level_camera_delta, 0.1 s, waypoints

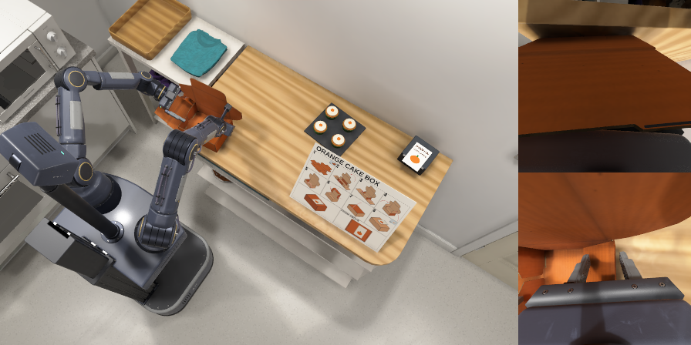R -154 1609 883, 13 86 49, 89 12 -43, 53. L -313 1586 952, 84 40 -37, 45 -14 88, 103. Base. Camera 1671, 0 93 38, 100 0 0

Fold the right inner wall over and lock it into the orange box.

R502522496495506490466 L499503500502501500501 B500501500
